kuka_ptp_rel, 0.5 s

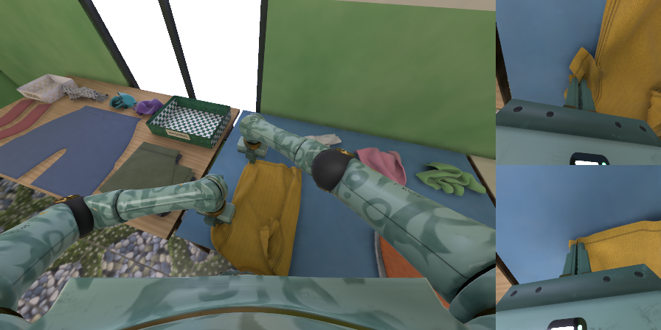R joints 66 -5 -72 38 79 -90 -93, 571 -20 795, 7 -2 -100, -31 -95 -1, 2. L joints 48 31 -81 116 83 -113 -80, 314 97 796, -1 1 -100, -31 -95 -1, 4. Torso joints 344. Base. Head 0 54. Camera 135 1 1370, 58 0 -81, 0 -100 0

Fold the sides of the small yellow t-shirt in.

R: PTP_REL {A1 -0.10, A2 7.07, A3 1.66, A4 14.35, A5 3.54, A6 -7.91, A7 7.61}
R: GRIP(2.6)
L: PTP_REL {A1 7.32, A2 -2.54, A3 -2.05, A4 5.35, A5 10.68, A6 -7.75, A7 11.88}
L: GRIP(0.0)
